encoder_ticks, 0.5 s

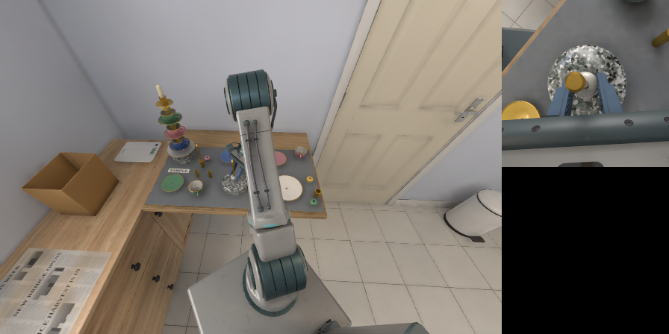R joints 16 40 -12 106 37 60 27, 491 -102 905, -9 49 -87, 98 18 0, 29. Torso joints 543. Base. Head -31 48. Camera -8 110 1553, 58 -35 -74, -52 -86 0
2234,2498,1916,3259,2464,2732,2359,29,543,0,0,2048,1695,2590

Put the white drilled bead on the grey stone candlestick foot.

2238,2517,1921,3261,2471,2712,2346,23,543,0,0,2048,1696,2590
